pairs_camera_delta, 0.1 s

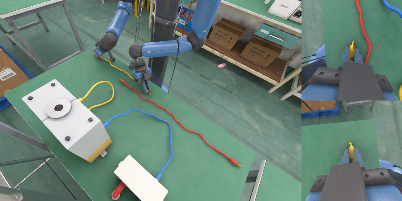R -361 -313 936, -61 10 79, 53 -69 50, 15. L -23 -65 811, 23 81 54, -79 48 -38, 15. Base. Camera 663, 8 -54 -84

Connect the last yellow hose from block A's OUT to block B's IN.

R: position x=+3 y=-4 z=-7 grip=-15 | L: position x=+0 y=-5 z=-6 rotation rx=+0.0 ry=-0.1 rz=+0.1 grip=-15 | base forward=+0 left=+0 turn_left=+0.0
